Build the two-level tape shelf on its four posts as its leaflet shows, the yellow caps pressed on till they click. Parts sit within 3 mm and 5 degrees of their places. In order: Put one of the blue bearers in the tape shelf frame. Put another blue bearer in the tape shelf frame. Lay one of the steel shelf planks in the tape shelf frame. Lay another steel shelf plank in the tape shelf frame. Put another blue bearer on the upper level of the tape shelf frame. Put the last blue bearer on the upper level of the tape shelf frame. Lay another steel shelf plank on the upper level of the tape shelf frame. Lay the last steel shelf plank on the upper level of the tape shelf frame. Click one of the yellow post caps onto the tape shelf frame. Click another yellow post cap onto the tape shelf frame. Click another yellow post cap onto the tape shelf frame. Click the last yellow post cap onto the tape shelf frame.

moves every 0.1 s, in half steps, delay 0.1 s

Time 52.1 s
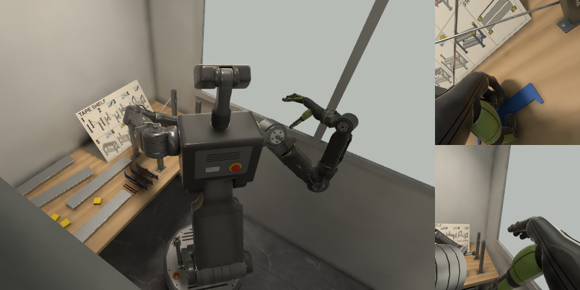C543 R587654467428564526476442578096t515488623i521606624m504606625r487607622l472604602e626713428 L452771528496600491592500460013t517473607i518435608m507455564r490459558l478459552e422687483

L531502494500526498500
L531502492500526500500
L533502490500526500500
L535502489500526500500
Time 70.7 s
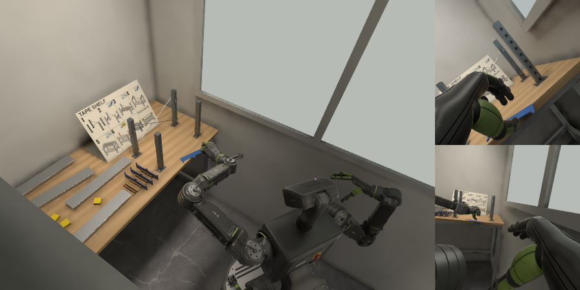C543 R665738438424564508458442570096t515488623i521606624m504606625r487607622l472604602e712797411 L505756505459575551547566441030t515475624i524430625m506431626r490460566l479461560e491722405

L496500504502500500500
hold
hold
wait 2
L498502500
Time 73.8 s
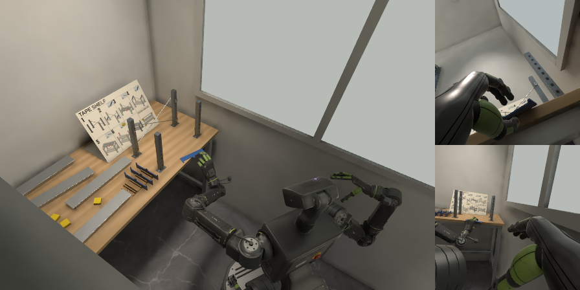C543 R665738438424564508458442570096t515488623i521606624m504606625r487607622l472604602e712797411 L497770508436500577501600501030t515475624i524430625m506431626r490460566l479461560e494760412

L498500500
hold
hold
L496500502
L494500504
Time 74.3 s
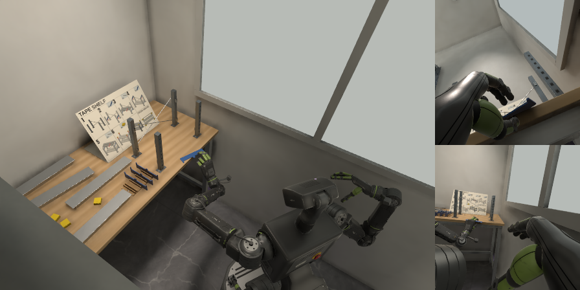C543 R665738438424564508458442570096t515488623i521606624m504606625r487607622l472604602e712797411 L497770508436500577501600501030t515475624i524430625m506431626r490460566l479461560e494760412

L494500506
L494500506
L494500506
L494500506
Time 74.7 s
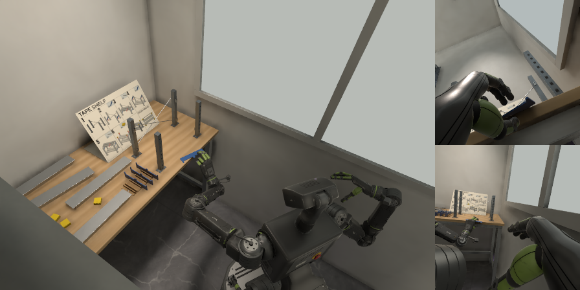C543 R665738438423564508458442570096t515488623i521606624m504606625r487607622l472604602e712797411 L496770509436500577501600501030t515475624i524430625m506431626r490460566l479461560e495760413

L494500506500500502500
L494500506
L494500506
L496500506
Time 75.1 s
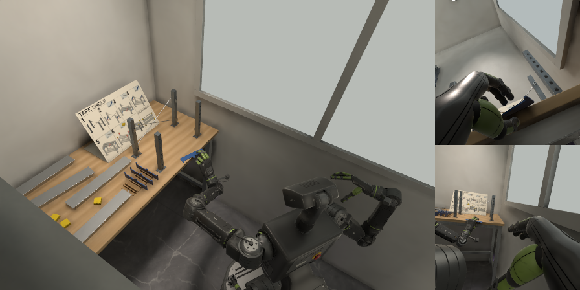C543 R665738438423564508458442570096t515488623i521606624m504606625r487607622l472604602e712797411 L495770510436499577500600501030t515475624i524430625m506431626r490460566l479461560e495760413

hold
hold
hold
Lt500495500i500504500m500506499
hold
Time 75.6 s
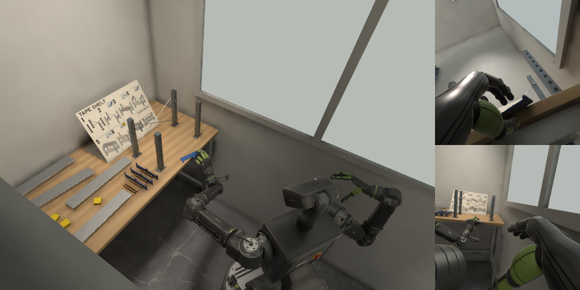C543 R665738438424564508458442570096t515488623i521606624m504606625r487607622l472604602e712797411 L494770511436499577500600501030t515475624i524430625m506431626r490460566l479461560e495760413

Lm500506499
Lt500496500i500504500m500505500
Lt500497500m500504500
Lt500497500i500504500m500504500
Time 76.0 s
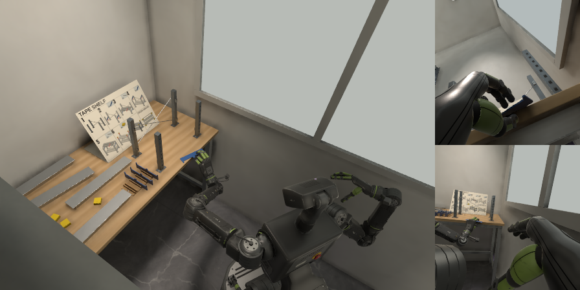C543 R665738438424564508458442570096t515488623i521606624m504606625r487607622l472604602e712797411 L494770511436499577500600501016t515469624i524436625m506439625r490460566l479461560e495760413

Lt500496500i500504500m500505500
Lt500496500i500504500
Lt500496500i500504500m500504500
Lt500496500i500504500m501500500
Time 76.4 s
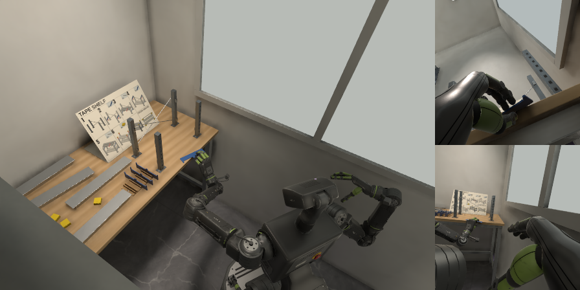C543 R665738438424564508458442570096t515488623i521606624m504606625r487607622l472604602e712797411 L494770511436499577500600501009t515465624i524440625m506443625r490460566l479461560e495760413

Lt500496500i500504500
Lt500496500i500504500m500499500
Lt500496500i500504500
Lt500496500i500502500
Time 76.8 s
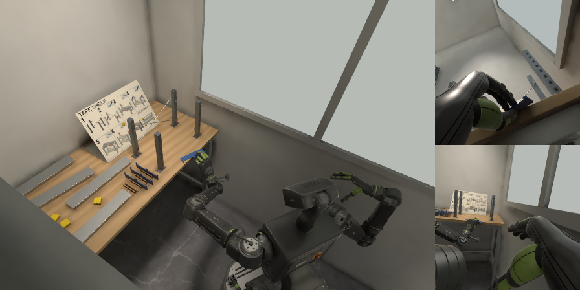C543 R665738438424564508458442570096t515488623i521606624m504606625r487607622l472604602e712797411 L494770511436499577500600501002t515461624i524444625m507443625r490460566l479461560e495760413

Lt500497499i499502499m500502499l500500499
Lt501490496i498505498m500506498r500500498l500500498
Lt502483492i497509496m499509496r500500497l501500497
Lt502482492i498510496r500500497
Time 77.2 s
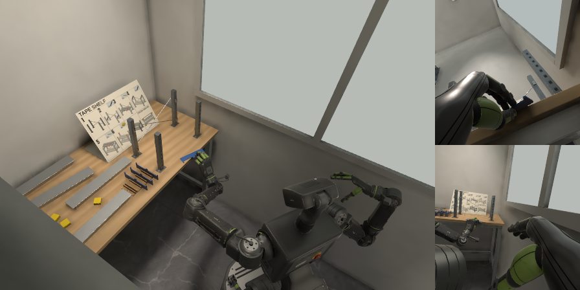C543 R665738438423564508458442570096t515488623i521606624m504606625r487607622l472604602e712797411 L494770511436499577500600501000t515459624i524445625m506444625r490460565l478460559e495760413

Li498511496m499509496r500500497l501499497
Lr500500497
Ll500500498
L498500500r500500497l500500498
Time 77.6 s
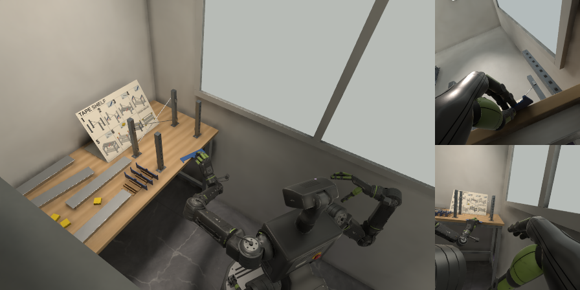C543 R665738438423564508458442570096t515488623i521606624m504606625r487607622l472604602e712797411 L494770511436499577500600501000t515458624i524446625m506445625r490460561l479460555e495760413

hold
Lr500499497l500499498
hold
Lr500499498l500499498
hold
L498494498
L500486496t501483493r500499499
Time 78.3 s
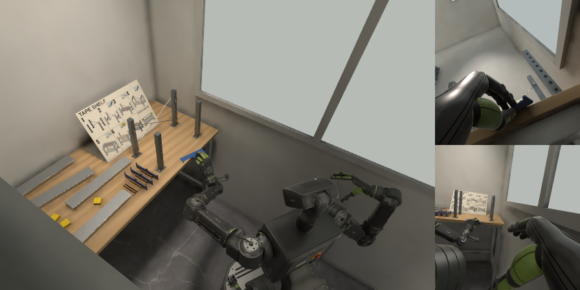C543 R665738438423564508458442570096t515488623i521606624m504606625r487607622l472604602e712797411 L494770511436499577500600501000t515458624i524446625m506445625r490459557l478459552e495760413

L502476496496500496500
L504470496492500493500
L504470496487500489500r499498499l500500499e485466489
L504472496481500485500e485462489
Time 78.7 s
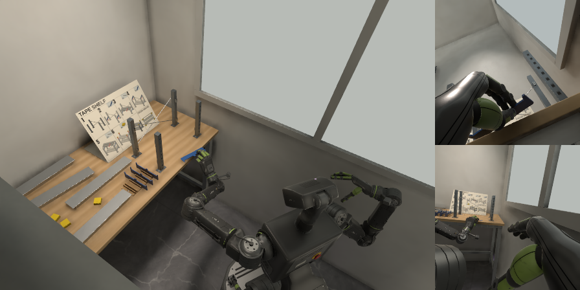C543 R665738438423564508458442570096t515488623i521606624m504606625r487607622l472604602e712797411 L496764510437507577505600495000t515459624i524446625m506446625r490458556l478458551e492755411

L502476496477500482500
L502480498477500482500
L500478498477500480500
L502478498477502480500
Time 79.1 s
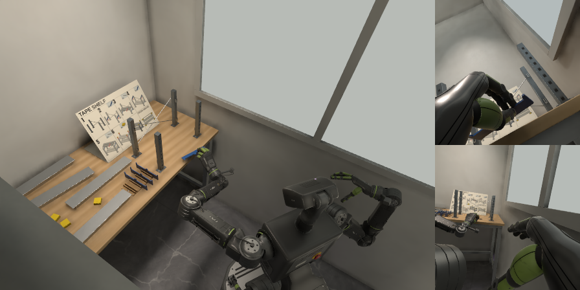C543 R665738438423564508458442570096t515488623i521606624m504606625r487607622l472604602e712797411 L497760510439529574519596478000t515459624i524446625m506446625r490457555l478458551e489748408

Re500502500 L502480498477500482500e491466487
L502480498475500482500e496464494
L500480498475500480500e495466490
L498482498477500480500e497470492
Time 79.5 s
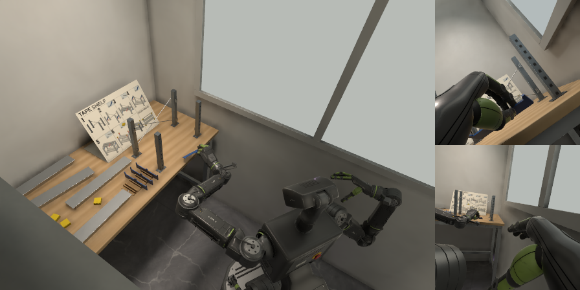C543 R665738438423564508458442570096t515488623i521606624m504606625r487607622l472604602e712797411 L497758509445548568531588463000t515459624i524446625m506446625r490457555l478458551e488743406

L500484500477500482500
L500482500477500482500
L500484500475500480500
L498484500475500480500
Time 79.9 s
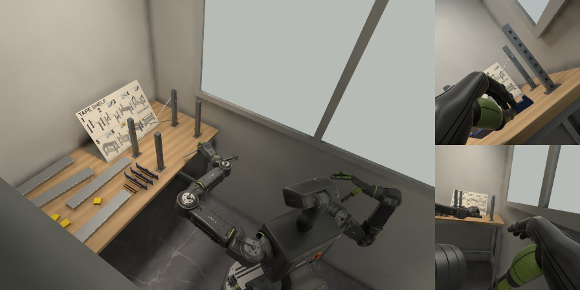C543 R665738438424564508458442570096t515488623i521606624m504606625r487607622l472604602e712797411 L498755508453567558543575449000t515459624i524446625m506446625r490457555l478458551e487737404

L498484502477500480500
L500486502477500482500
L498488502477500482500e510474505
L498488502477500480500e512470505
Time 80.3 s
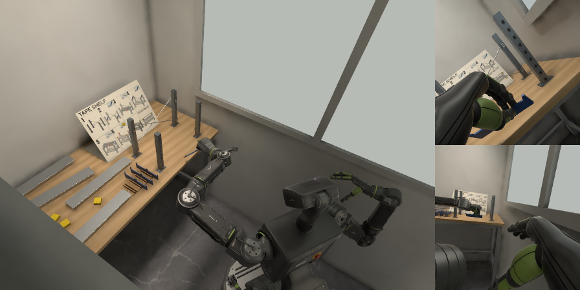C543 R665738438424564508458442570096t515488623i521606624m504606625r487607622l472604602e712797411 L499753508464582545552557436000t515459624i524446625m506446625r490457555l478458551e488732405

L498488500477500480500e513478511
L498488500477500482500
L496490502475500482500
L496488502475500482500
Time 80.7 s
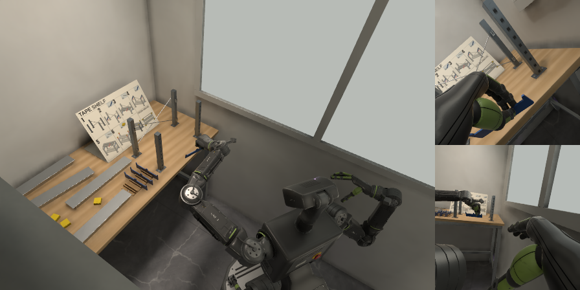C543 R665738438424564508458442570096t515488623i521606624m504606625r487607622l472604602e712797411 L499751508478593529559537428000t515459624i524446625m506446625r490457555l478458551e491727407

L498488502477500482500
L496490502477500480500
L496492502477500482500
L498492502479498484500
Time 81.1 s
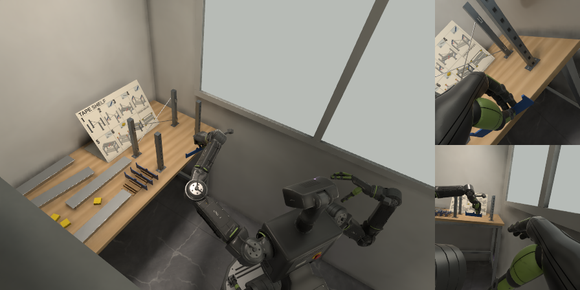C543 R665738438424564508458442570096t515488623i521606624m504606625r487607622l472604602e712797411 L500749508492599512562514423000t515459624i524446625m506446625r490457555l478458551e496724411

L498492502485498487500
L498494500491500491500
L498498500494500496500
L498498500
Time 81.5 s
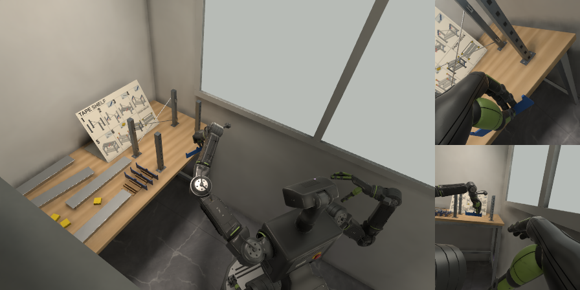C543 R665738438424564508458442570096t515488623i521606624m504606625r487607622l472604602e712797411 L500748508501600501563500422000t515459624i524446625m506446625r490457555l478458551e501723416

hold
hold
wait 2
L496498498t501484494
hold
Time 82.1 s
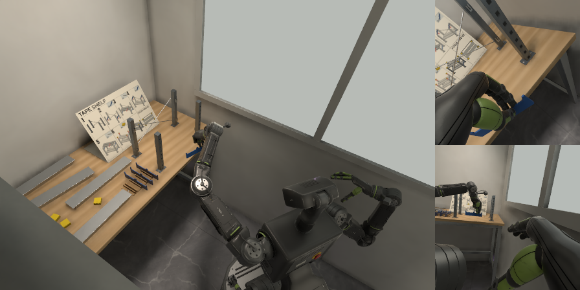C543 R665738438424564508458442570096t515488623i521606624m504606625r487607622l472604602e712797411 L500748508501600501563500423000t515459624i524446625m506446625r490457555l478458551e501723416

hold
L498498500
hold
L498498500
R498494500 L498494500
R498488500e500490500 L498488500e500484498
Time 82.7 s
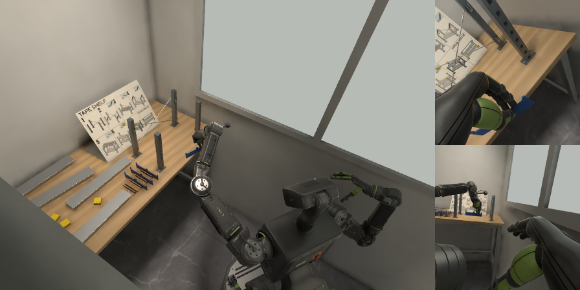C543 R665738438424564508458442570096t515488623i521606624m504606625r487607622l472604602e712797411 L500748508501600501563500423000t515459624i524446625m506446625r490457555l478458551e501723416

R498480498e498482500 L498480498e500476498
R498474498e498476500 L498472498e500472498
R498466500e498468500 L498468500e500468500
R498458500e498460500 L498462500e500460500
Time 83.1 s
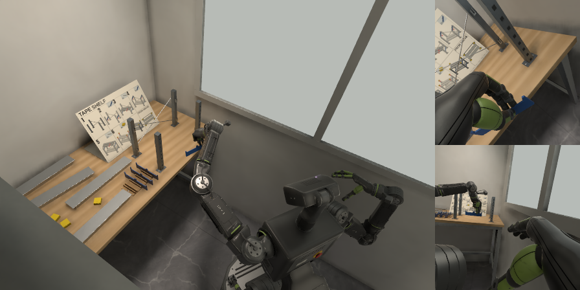C543 R665735438423564508458442570096t515488623i521606624m504606625r487607622l472604602e712793411 L500744507501600501563500423000t515459624i524446625m506446625r490457555l478458551e501718416

R498454500e500456500 L498456500e500456500
R498448498e506452500 L498448500e504454500
R498448498e508450503 L498446500e504454502
R498452500e504454502 L498452498e502456500
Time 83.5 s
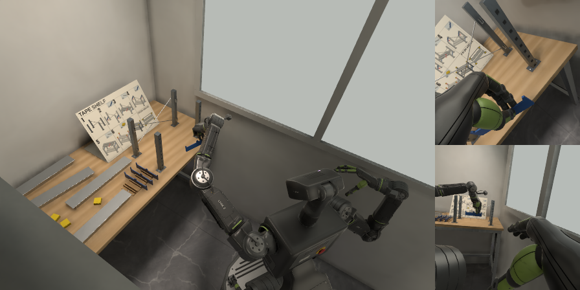C543 R665724438424564508458442570096t515488623i521606624m504606625r487607622l472604602e713783411 L500734508501600501563500423000t515459624i524446625m506446625r490457555l478458551e501709416

R498456500e500458500 L498458498e500458500
R498458500e498460498 L498460500e500458500
R498458498e498460498 L498460500e500458500
R498456498e500460500 L498458498e500458500
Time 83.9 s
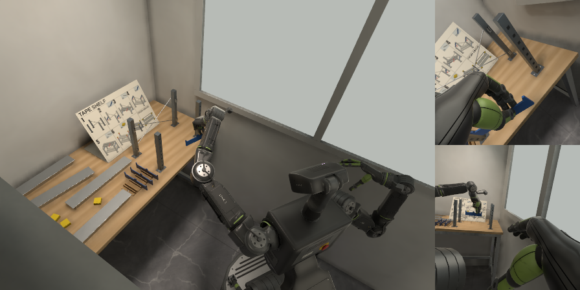C543 R665715438424564508458442570096t515488623i521606624m504606625r487607622l472604602e713773411 L500724508501600501563500423000t515459624i524446625m506446625r490457555l478458551e502699416

R498454498e502458502 L498454498e500458500
R498458500e500460500 L498456498e500460500
R498462500e498464498 L498462500e500462500
R498458498e500460500 L498460500e502460500
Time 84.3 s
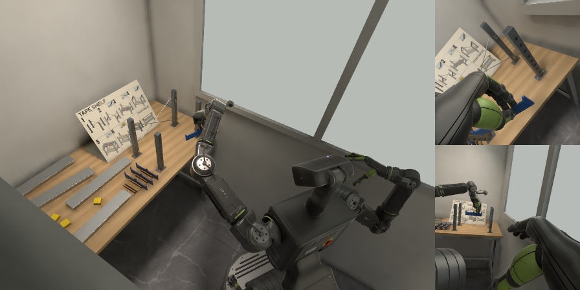C543 R665704438424564508458442570096t515488623i521606624m504606625r487607622l472604602e713762411 L500714508501600501563500423000t515459624i524446625m506446625r490457555l478458551e502688416

R498456498e500460500 L498458498e500460500
R498458498e498462500 L498458498e500460500
R498458498e500460500 L498458498e500458500
R496458498e500460500 L498458498e502458500
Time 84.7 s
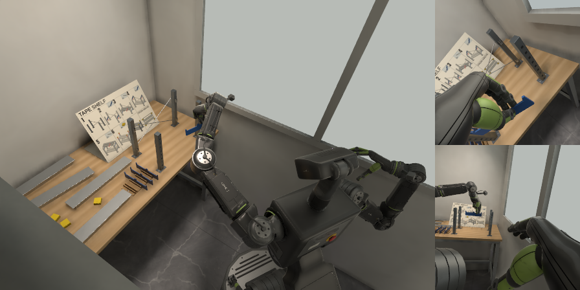C543 R665696438424564508458442570096t515488623i521606624m504606625r487607622l472604602e713755411 L500706508501600501563500423000t515459624i524446625m506446625r490457555l478458551e502681416

R498460498e500462500 L498458498e500460500
R498460498e498462500 L498460498e500462500
R498458500e500460500 L498458498e500460500
R498458500e500460500 L498458498e500460500
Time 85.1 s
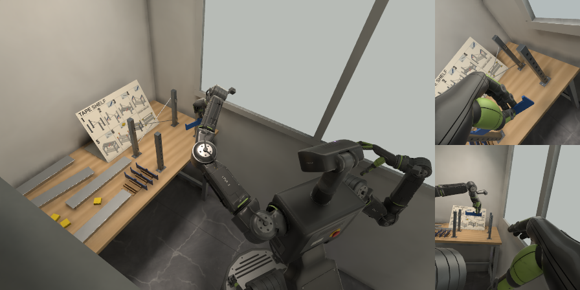C543 R665688438424564508458442570096t515488623i521606624m504606625r487607622l472604602e713746411 L500697508501600501563500423000t515459624i524446625m506446625r490457555l478458551e502672416

R498458498e500460500 L498458500e502460500
R498460498e498462500 L498460498e500460500
R498458498e498462500 L498458498e500460500
R498456498e500458500 L498456498e500458500
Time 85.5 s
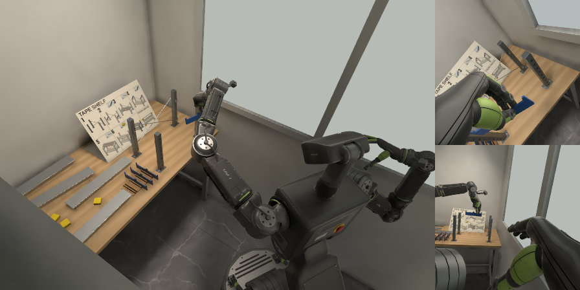C543 R665679439424564508458442570096t515488623i521606624m504606625r487607622l472604602e713737411 L500688508501600501563500423000t515459624i524446625m506446625r490457555l478458551e502663416

R498458496e500460500 L498458498e500458500
R498456496e500460500 L498456498e500458500
R498456498e498460498 L498456498e500458500
R498454498e500456498 L498454498e500456500
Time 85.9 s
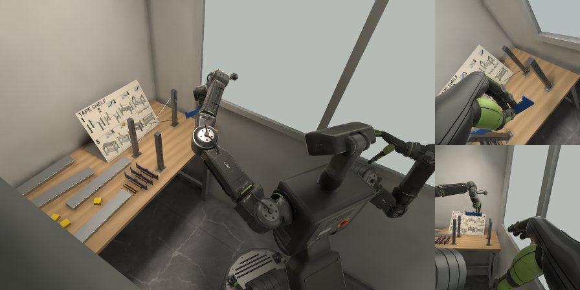C543 R665670438424564508458442570096t515488623i521606624m504606625r487607622l472604602e713728411 L500679508501600501563500423000t515459624i524446625m506446625r490457555l478458551e502654416

R498456498e500458500 L498456496e500458500
R498458496e500460500 L498456496e500458500
R498460496e498464500 L498460496e500460500
R498466496e494468498 L498466498e498464500
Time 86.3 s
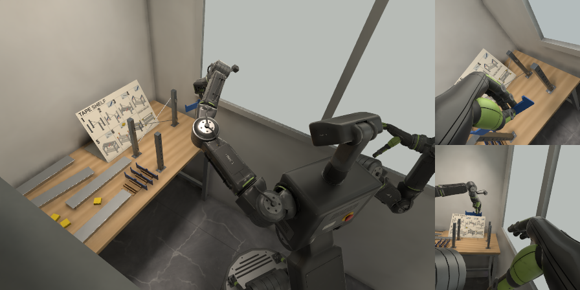C543 R665660439424564508458442570096t515488623i521606624m504606625r487607622l472604602e713719411 L500670508501600500563500423000t515459624i524446625m506446625r490457555l478458551e502645416

R498474498e490476497 L498474498e496470500
R498482498e494484498 L498482496e498480500
R498490496e500492500 L498488496
hold
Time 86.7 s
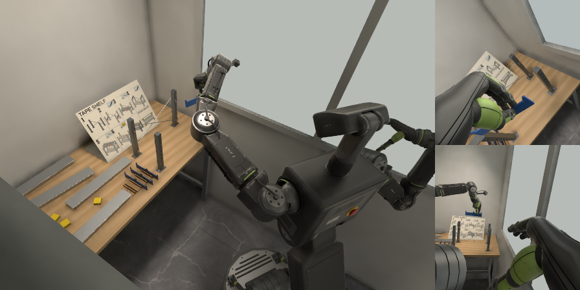C543 R665655439424564508458442570096t515488623i521606624m504606625r487607622l472604602e712713411 L500664508501600501563500423000t515459624i524446625m506446625r490457555l478458551e501638416

hold
hold
hold
hold
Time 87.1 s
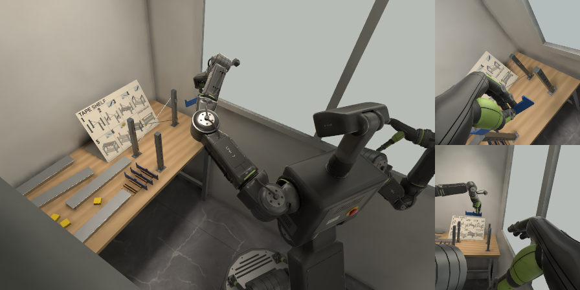C543 R665655439424564508458442570096t515488623i521606624m504606625r487607622l472604602e712713411 L500664508501600501563500423000t515459624i524446625m506446625r490457555l478458551e501638416

Lm500509495 B502501499
B507506497
B514513494
B521519491
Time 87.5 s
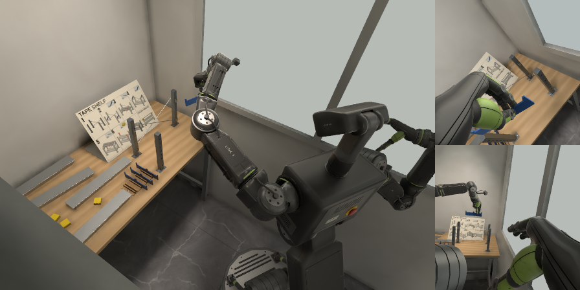C543 R664655439423564508459441570096t515488623i521606624m504606625r487607622l472604602e711713411 L500663509500600501563500422000t515459624i524447625m507446625r490457555l478458551e500638417

B528524488
B534530486
B539535483
B544538481
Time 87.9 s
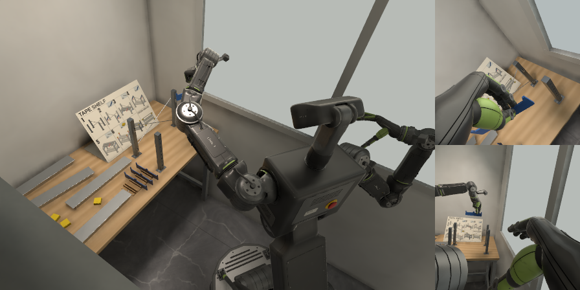C543 R649654443424564511461442571096t515488623i521606624m504606625r487607622l472604602e697713413 L487664520501600501560500420000t515459624i524447625m507446625r490457555l478458551e486638426

B547541480
B549543479
B551544478
L498498498 B552544478
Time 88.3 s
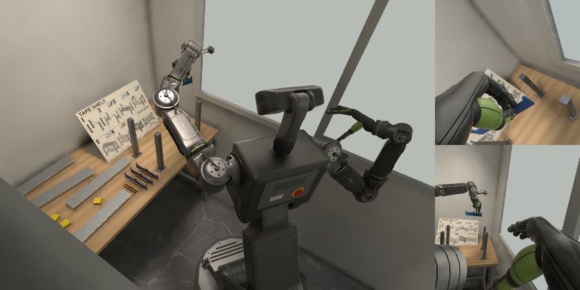C543 R627654452425564516466442574096t515488623i521606624m504606625r487607622l472604602e674713418 L471664538501600501555500416000t515459624i524447625m507446625r490457555l478458551e465638444

B550543479
B548542480
B544539481
B540535483
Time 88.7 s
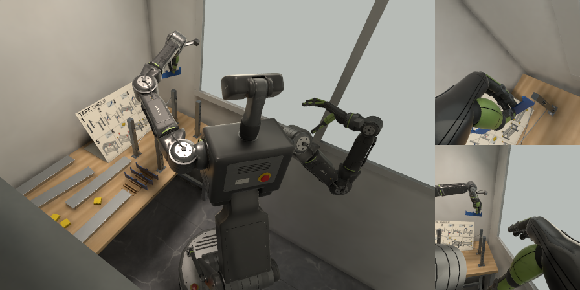C543 R605654462426564521471442576096t515488623i521606624m504606625r487607622l472604602e650713426 L455664559501600500549500413000t515459624i524447625m507446625r490457555l478458551e443638465

B536531485
B529525487
B523520490
B516514493
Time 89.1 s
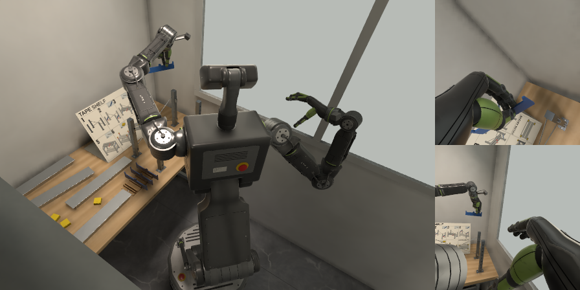C543 R590654470427564524474442577096t515488623i521606624m504606625r487607622l472604602e630713433 L444664574501600500545500411000t515459624i524447625m507446625r490457555l478458551e426638483

B509508496
hold
hold
hold
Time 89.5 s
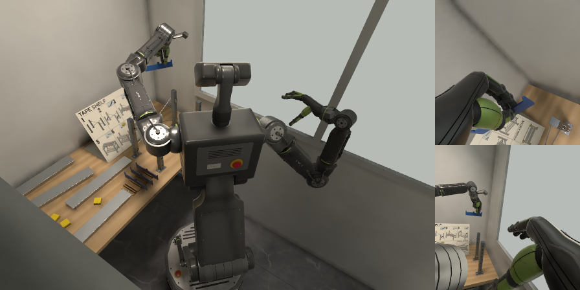C543 R588654471427564525475442577096t515488623i521606624m504606625r487607622l472604602e628713434 L443664576501600500544500410000t515459624i524447625m507446625r490457555l478458551e423638486

hold
hold
hold
hold
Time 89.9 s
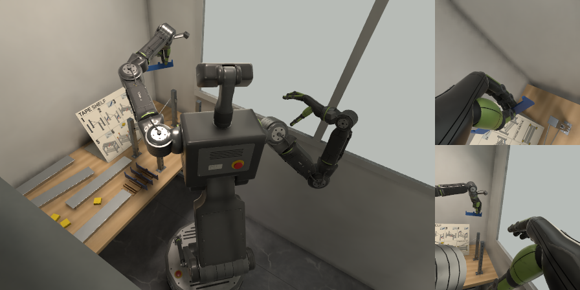C543 R588655471427564525475442577096t515488623i521606624m504606625r487607622l472604602e628713433 L443664576501600500544500410000t515459624i524447625m507446625r490457555l478458551e424638486

hold
hold
hold
L502500494500504500500
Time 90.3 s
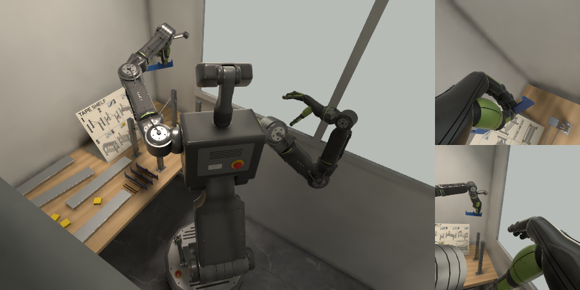C543 R588655471427564525475442577096t515488623i521606624m504606625r487607622l472604602e628713434 L443664576501600500544500410000t515459624i524447625m507446625r490457555l478458551e424638486

L507508490500508500500
L517528481502516500500
L528548474502526500500
L537564467502532500500
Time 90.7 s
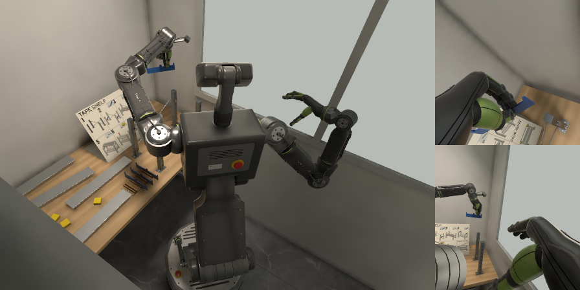C543 R588655471427564525475442577096t515488623i521606624m504606625r487607622l472604602e628713434 L447670573500600501533501406000t515459624i524447625m507446625r490457555l478458551e418642484

L541570461502534500500t502484494i498508496m499510494
L542572455502536502500e460538477
L542574449504536502500e460534473
L540576447502536500500
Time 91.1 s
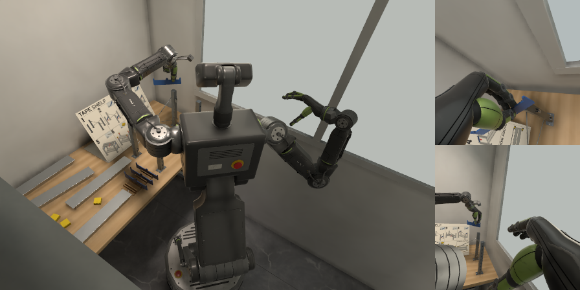C543 R588655471427564525475442577096t515488623i521606624m504606625r487607622l472604602e628713434 L456685565499600503510503401000t515459624i524447625m507446625r490457555l478458551e411649480

L540576449502536500500
L540578453502536500500
L538580455502536500500
L533580458502536500500
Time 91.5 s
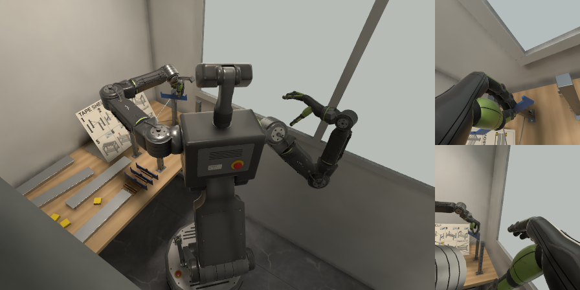C543 R588654471427564525475442577096t515488623i521606624m504606625r487607622l472604602e628713434 L465703555500600505482505402000t515459624i524447625m508446625r490457555l478458551e405658476

L531582462502536500500e489536487
L525582468502536500500
L514582473504536502500
L504586476504536502500
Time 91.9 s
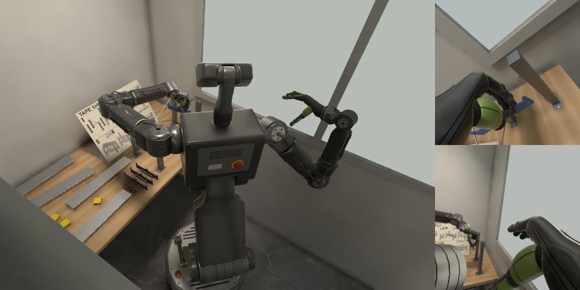C543 R588654471427564525475442577096t515488623i521606624m504606625r487607622l472604602e628713433 L471721548500600507456507410000t515459624i524447625m508446625r490457555l478458551e402667473

L493582481502534500500
L487580489502532500500
L488570497502528500500
L498550504502518500500
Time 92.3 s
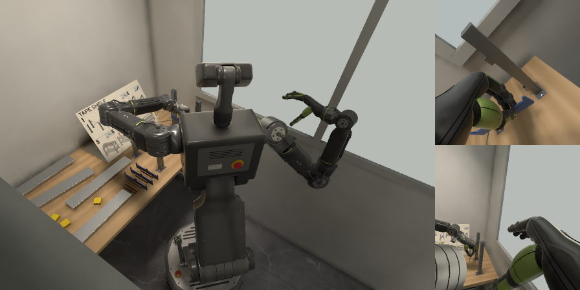C543 R588654471427564525475442577096t515488623i521606624m504606625r487607622l472604602e628713434 L470740545501600509435508424000t515459624i524447625m508446625r490457555l478458551e401675470

L505526510502508500500
L505510508
hold
L498496498
